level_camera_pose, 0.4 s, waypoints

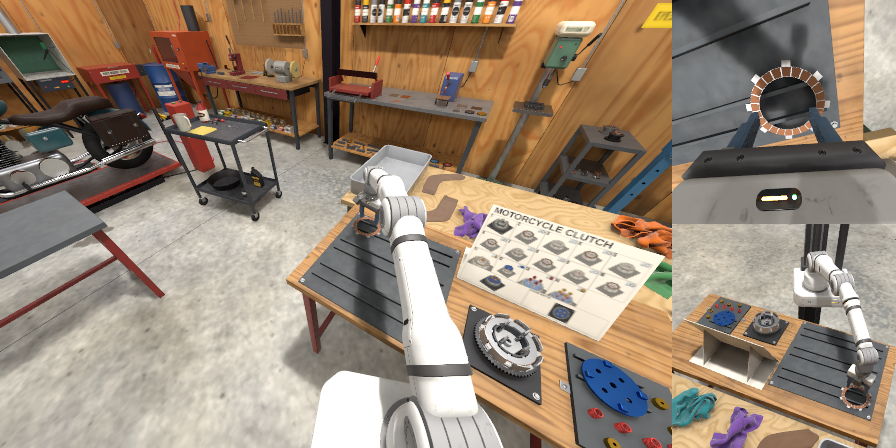R 150 672 769, 1 100 0, -72 1 70, 71. Base. Camera 1584, 0 68 74, 100 0 0
R537668442501600500428501570071 B500500500

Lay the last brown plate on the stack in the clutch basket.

R537676444
